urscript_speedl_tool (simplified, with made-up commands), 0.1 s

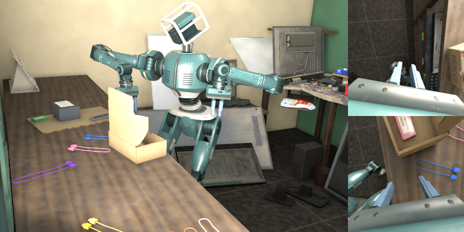R -215 584 1839, 10 98 -16, -86 1 -51, 67. L 217 538 1687, -7 99 -11, -99 -8 -11, 22. Base. Camera 1516, 1 31 95, 100 -3 0

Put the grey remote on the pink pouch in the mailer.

right: speedl(in_tool([-0.249, 0.083, -0.045, -0.15, -0.15, 1.18]), a=5)
right: rq_move(100)
left: speedl(in_tool([0.000, 0.000, 0.000, 0.00, 0.00, 0.00]), a=5)
left: rq_move(204)
set_base([0.000, 0.000, 0.00])
